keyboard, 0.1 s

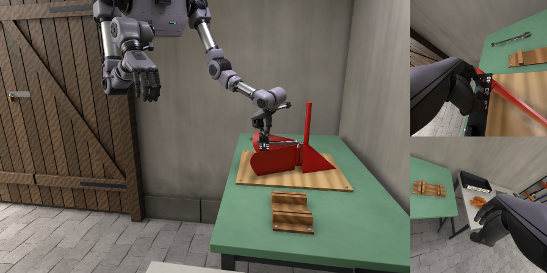R -173 121 839, 0 100 0, 62 0 -78, 27, tips 15 26 125, 22 68 126, 5 68 125, -13 68 121, -33 69 109. L 275 385 1298, 0 100 0, 40 0 -92, 5, tips 15 -32 109, 22 -58 110, 5 -45 63, -12 -43 56, -28 -40 51. Base. Camera 516, -1 29 96, 100 3 0

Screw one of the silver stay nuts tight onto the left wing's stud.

L> f1 e6 x5
